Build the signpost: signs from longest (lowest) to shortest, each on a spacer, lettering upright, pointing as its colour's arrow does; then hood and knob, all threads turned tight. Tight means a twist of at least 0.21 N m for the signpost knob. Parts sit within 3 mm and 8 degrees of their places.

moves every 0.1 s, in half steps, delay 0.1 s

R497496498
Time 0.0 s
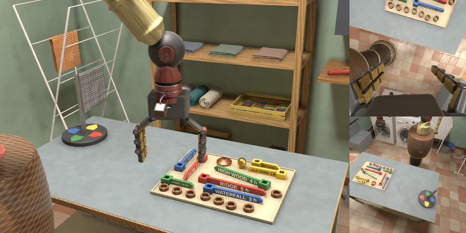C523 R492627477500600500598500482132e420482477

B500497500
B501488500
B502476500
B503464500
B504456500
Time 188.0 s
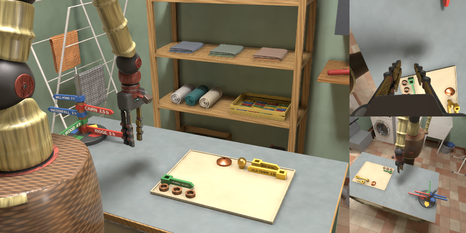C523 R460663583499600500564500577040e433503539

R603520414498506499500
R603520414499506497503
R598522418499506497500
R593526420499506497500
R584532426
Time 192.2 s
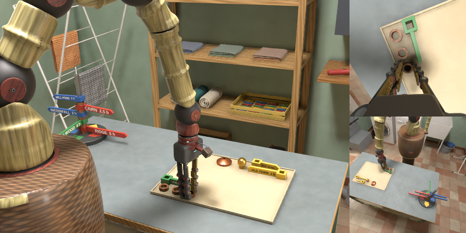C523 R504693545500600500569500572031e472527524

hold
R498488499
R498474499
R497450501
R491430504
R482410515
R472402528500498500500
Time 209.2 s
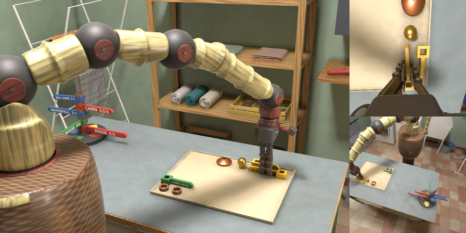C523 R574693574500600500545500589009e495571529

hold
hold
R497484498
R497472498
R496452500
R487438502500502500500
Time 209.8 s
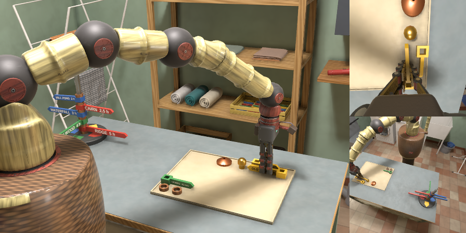C523 R574691574500600500545500589009e495568529

R474424513500506500500
R456418523500512500500
R434424538499518502500
R415430550499522502500
R401440558499526502500
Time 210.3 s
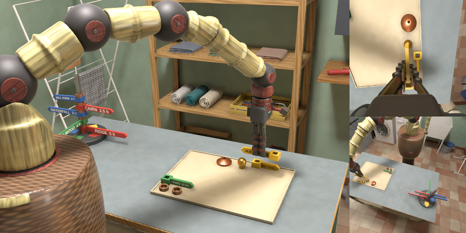C523 R566674579501600500552499586009e489549531

R397442563500528500500
R393446561499528502500
R395444562501528503500
R395446562501528503500
R395444562499528502500
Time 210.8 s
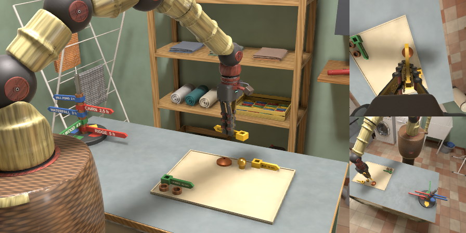C523 R541660595501600500571500571009e474530538

R394446563499530502500
R396444564500530500500
R394446563502528501500
R395444562502528501500
R395444562501528503500
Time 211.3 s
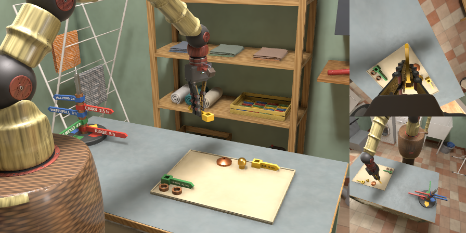C523 R514647611501600500586499550009e458518545

R395446562499528502500
R396446564499528502500
R396446564500528500500
R397446563502528501500
R395446562502528501500
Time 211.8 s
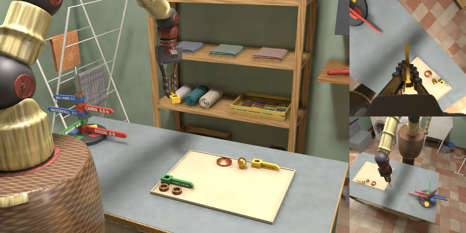C523 R488634628501600500596500527009e442510550

R395444562501528503500
R395444562499528502500
R394446563500530500500
R394448563500530500500
R395450562502528501500
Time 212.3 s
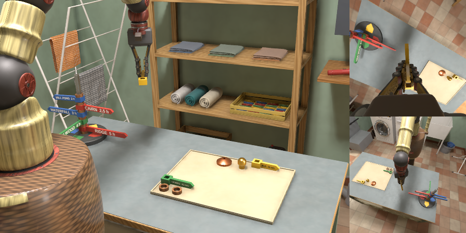C523 R461621644500600499600500502009e428507555

R397452563502528501500
R395458562502528501500
R393464565502528501500
R393478565502528501500
R396488564502528501500
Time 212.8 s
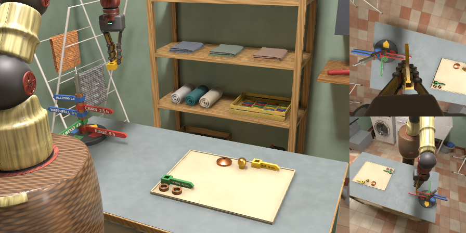C523 R433610661501600500597499477009e415509562

R404496558501524503500
R416500549501518503500
R435504536502512501500
R453502526
R471500513502502501500
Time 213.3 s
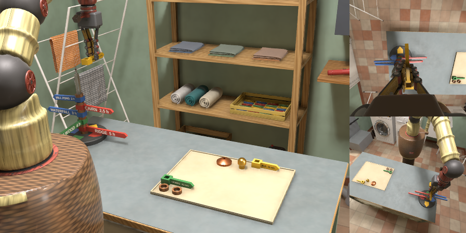C523 R410610676500600499591500459009e404521572

R485498505
hold
hold
hold
hold
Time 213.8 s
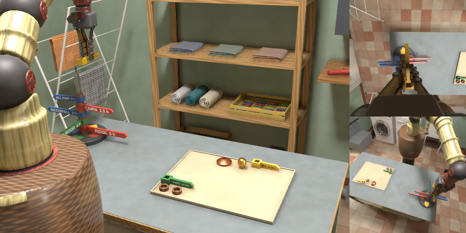C523 R405611679500600500591500458009e402524574

hold
R506496494
R507496492
hold
hold
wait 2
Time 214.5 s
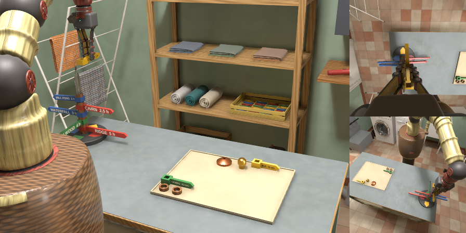C523 R406611679500600500591500458009e403524574

hold
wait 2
R487498502
R473502510
R459512515
R458520517
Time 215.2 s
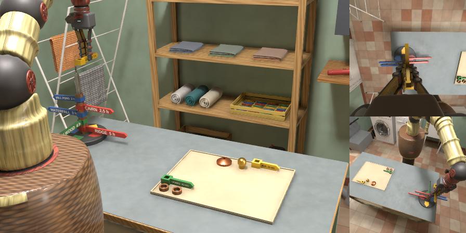C523 R402611680500600500591500458009e401526575

R472530509
R491532499
R501526494
R503516495
hold
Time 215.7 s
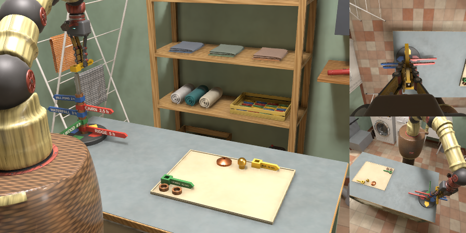C523 R397619683500600500591500458009e398532578

R500502496
hold
hold
hold
R503498495
R501502494
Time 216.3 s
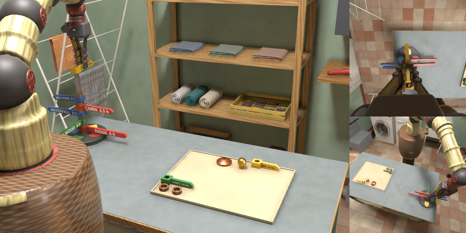C523 R397620683500600500591500458009e398533578

R501506494
R501508494
R501508494
R503506495
hold
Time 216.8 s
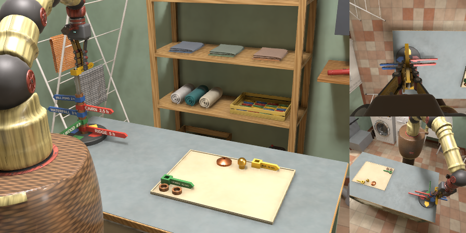C523 R397623683500600500591500458009e398534578

hold
R500496496
hold
hold
R501502494
R501512494
